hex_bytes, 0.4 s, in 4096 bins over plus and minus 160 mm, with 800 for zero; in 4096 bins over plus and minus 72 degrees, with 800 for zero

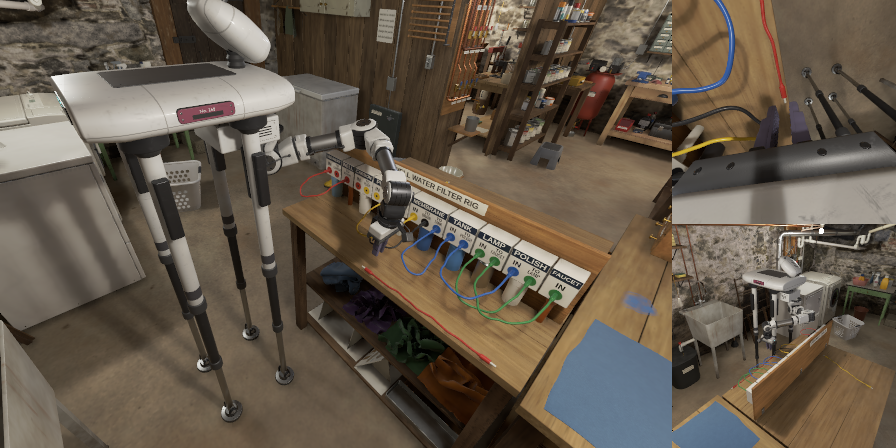R 159 641 747, -10 99 10, -71 0 -70, 16. Base. Camera 1625, 2 59 81, 100 -4 0

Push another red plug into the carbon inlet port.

86A7BBAC67FA7F67FC8F3800800800
